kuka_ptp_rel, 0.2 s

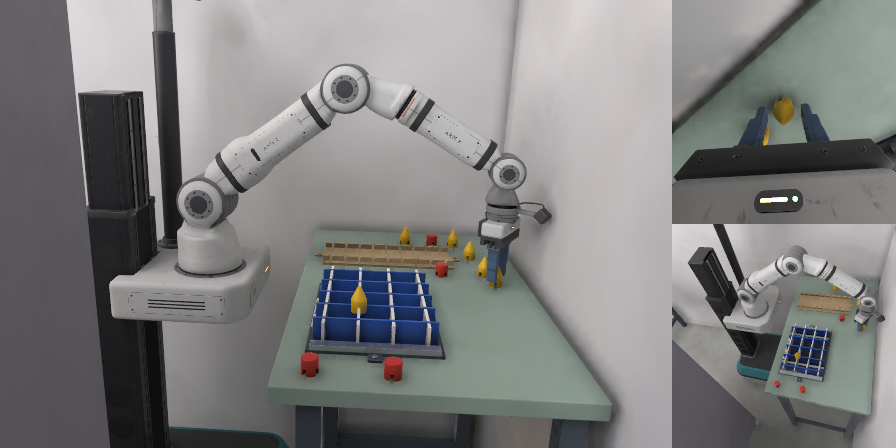R joints 5 45 75 0 59 27, 708 -55 30, 0 0 -100, -53 -85 0, 44. Torso joints 437. Camera 423 -1237 458, -6 96 -27, 100 6 2

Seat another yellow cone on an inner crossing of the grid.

PTP_REL {A1 -0.02, A2 0.19, A3 -0.06, A4 0.00, A5 -0.11, A6 0.02}
